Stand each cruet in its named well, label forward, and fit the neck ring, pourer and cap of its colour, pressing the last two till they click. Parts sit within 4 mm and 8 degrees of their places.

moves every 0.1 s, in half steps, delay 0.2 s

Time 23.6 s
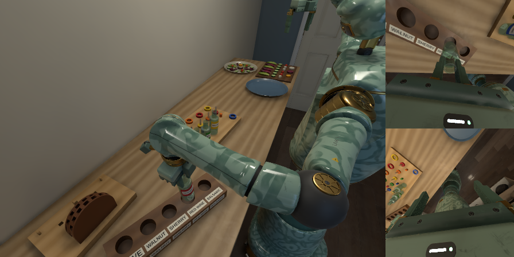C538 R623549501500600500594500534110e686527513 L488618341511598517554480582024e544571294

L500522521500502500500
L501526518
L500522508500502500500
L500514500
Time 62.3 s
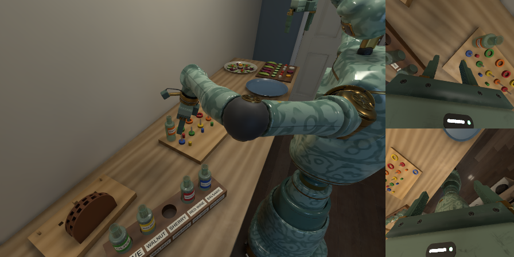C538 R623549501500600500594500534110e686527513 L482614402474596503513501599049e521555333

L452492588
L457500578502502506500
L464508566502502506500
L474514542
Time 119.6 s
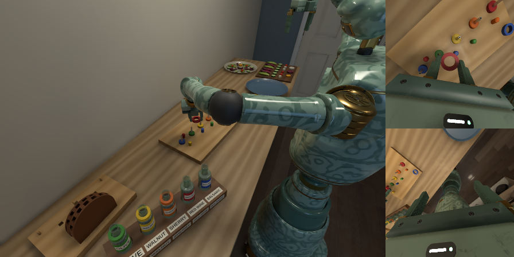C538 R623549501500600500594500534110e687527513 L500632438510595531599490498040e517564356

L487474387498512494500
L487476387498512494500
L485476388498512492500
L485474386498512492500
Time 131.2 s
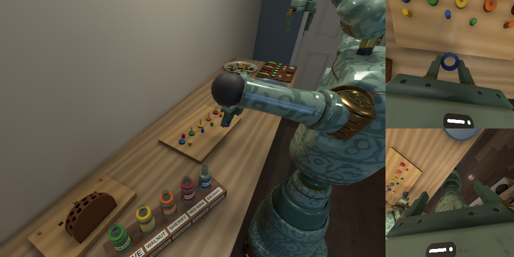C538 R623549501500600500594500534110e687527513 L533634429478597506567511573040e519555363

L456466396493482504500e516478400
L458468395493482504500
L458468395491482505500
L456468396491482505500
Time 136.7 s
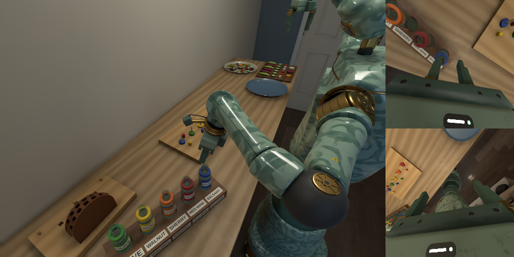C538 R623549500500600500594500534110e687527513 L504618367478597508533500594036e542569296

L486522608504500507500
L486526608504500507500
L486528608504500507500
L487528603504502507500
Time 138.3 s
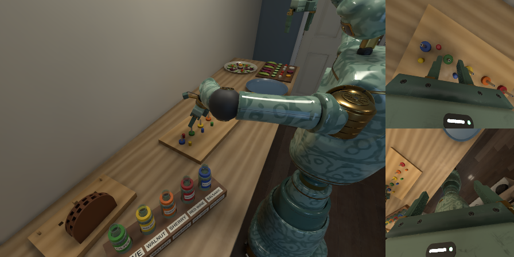C538 R623549501500600500594500534110e687527513 L494639441462592513533500594036e518567365

hold
L499514498500500500496
L498532499500500500493
L498544501
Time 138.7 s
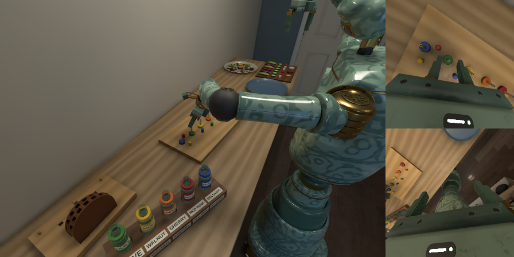C538 R623549501500600500594500534110e687527513 L494641441462592513533500594032e518568365

L498548501500500500496
L498538501
L499524498500500500497
L501510498
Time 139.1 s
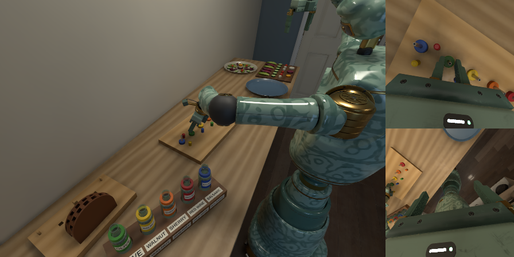C538 R623549501500600500594500534110e687527513 L493650442462592513533500594025e518573367

L502504499
hold
hold
L500502500500500500478
hold
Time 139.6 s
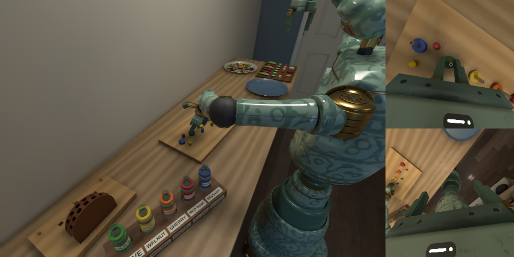C538 R623549501500600500594500534110e687527513 L493651442462592513533500594022e518574367

hold
hold
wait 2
L499478498
L498454494
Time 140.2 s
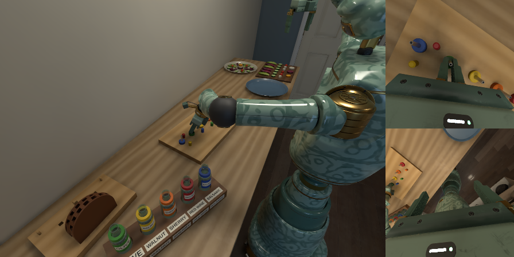C538 R623549501500600500594500534110e687527513 L493651442462592513533500594009e518574367

L489430474
L482422449
L470432423
L464450408500500500500
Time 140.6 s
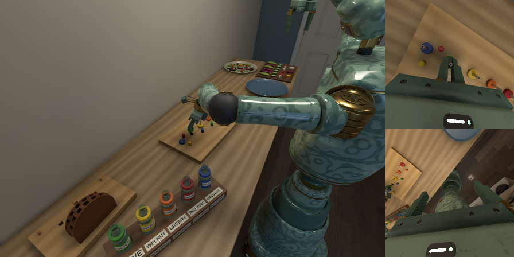C538 R623549501500600500594500534110e687527513 L491639436462592513533500594009e517567360

L461462399
L461470397e514480407
L460474395e518488410
L459474397500500500500e524498408
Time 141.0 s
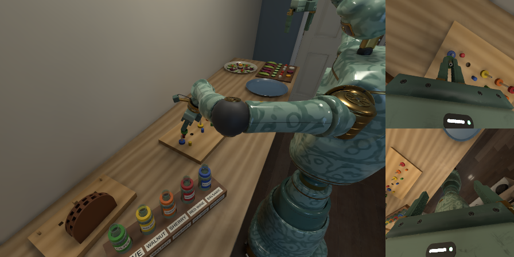C538 R623549501500600500594500534110e687527513 L484631418462592514533500594009e518563344

L461476397e528504413
L459474397e530504421
L460476395e534508428
L461476397e534510435
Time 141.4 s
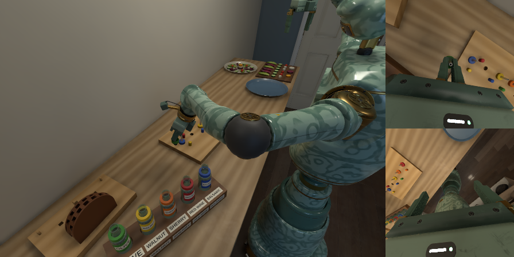C538 R623549501500600500594500534110e687527513 L474624394463592514534499594009e524562320

L461476397e534510443
L459478397e534510449
L459476397
L460474395
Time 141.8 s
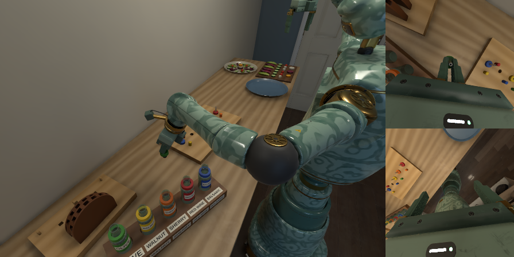C538 R623549501500600500594500534110e687527513 L467620374463592514534499594009e530564310

L460476395
L461478397
L461476397
L461476397
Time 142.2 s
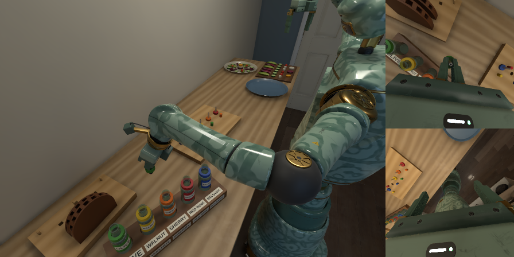C538 R623549501500600500594500534110e687527513 L457615349463592515534499594009e537567301

L460476395
L460478395
L461484399
L464492406
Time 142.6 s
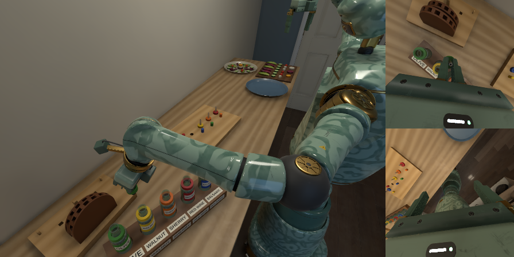C538 R623549501500600500594500534110e687527513 L449610330463592515534498594009e538567299

L471504427
L480518452
L489524476
L498522492
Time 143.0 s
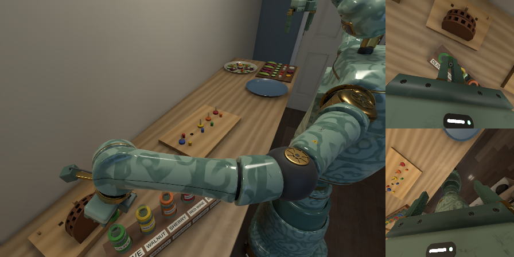C538 R623549501500600500594500534110e687527513 L442610312463592516534498594009e535566303

L500514500
hold
hold
hold
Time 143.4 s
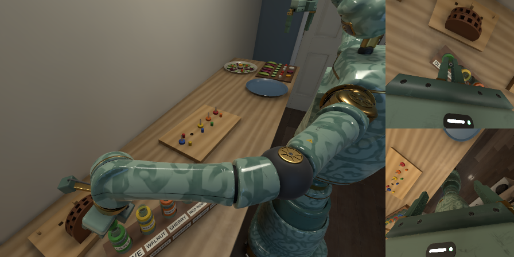C538 R623549501500600500594500534110e687527513 L441614310463592515534498594009e534567304

L502500499
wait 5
L501498502
hold
hold
hold
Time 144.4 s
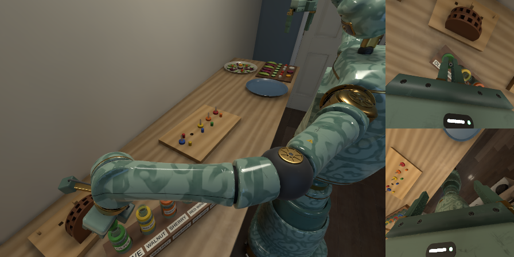C538 R623549501500600500594500534110e687527513 L441614310463592515534498594009e534567304

L501502502
L501506504498500501500
L501508504
L502508501
L502508499
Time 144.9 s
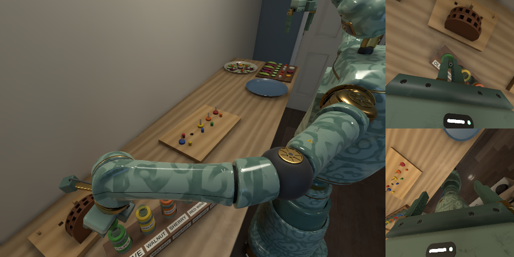C538 R623549501500600500594500534110e687527513 L441615311463592515534499594009e534567304

L500508500
L500504500
hold
hold
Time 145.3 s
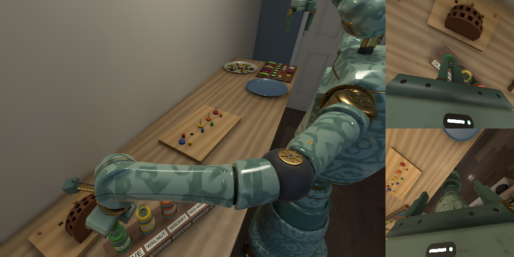C538 R623549501500600500594500534110e687527513 L441617311463592514534499594009e534567304

L502510499
L502520499
L499524498
L500520500
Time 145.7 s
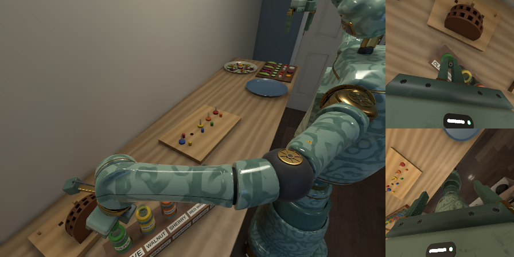C538 R623549501500600500594500534110e687527513 L441618311463592514534499594009e534568304

L502522499
L499526498
L499528498
hold
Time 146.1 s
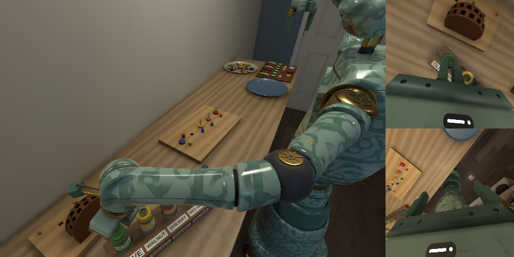C538 R624549501499600500594500534110e687527513 L441620311461591514534500594009e535568303

hold
L501514498
L501504498500500494516
L499502498
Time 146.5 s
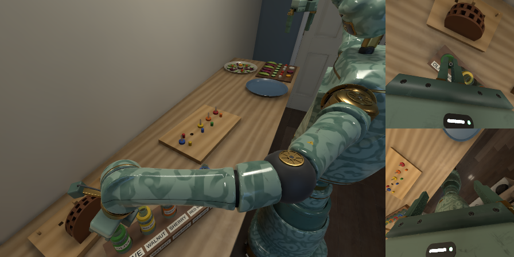C538 R624549501499600500594500534110e687527513 L441620311461591515534500594009e535569303

hold
hold
L500498500
L500480500
